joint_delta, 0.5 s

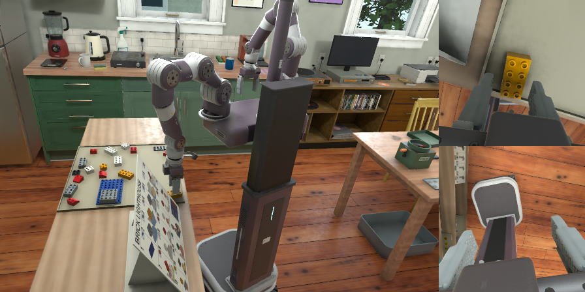R joints -4 -4 21 130 0 33 4, 303 -171 303, 0 0 -100, 0 -100 0, 94. L joints 107 45 31 122 0 -19 -28, -5 403 56, 0 1 -100, 98 -19 0, 46. Torso joints 869. Base. Camera -953 863 866, 71 -50 -50, -54 -84 8

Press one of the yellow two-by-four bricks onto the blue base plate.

R499500500500500500501500 L492516506486502491506500
